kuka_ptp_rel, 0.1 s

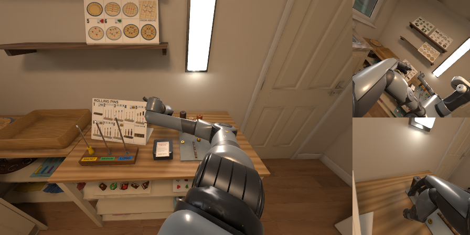R joints 2 69 -4 95 23 -91 124, 497 -662 193, 35 -19 -92, -35 -93 6, 22, tips 17 20 123, 26 73 125, 6 44 75, -13 40 66. L joints 16 59 68 114 -39 102 -105, 169 294 632, -27 -93 -24, -96 28 -1, 96, tips 17 13 122, 29 -106 123, 6 -107 125, -18 -107 121. Torso joints 669. Base. Head -62 34. Camera 92 -78 662, 39 -73 -56, -88 -47 0

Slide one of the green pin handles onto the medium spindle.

R: PTP_REL {A1 -0.25, A2 -1.24, A3 0.54, A4 -2.58, A5 -0.05, A6 -0.33, A7 1.97}
R: GRIP(21.6)
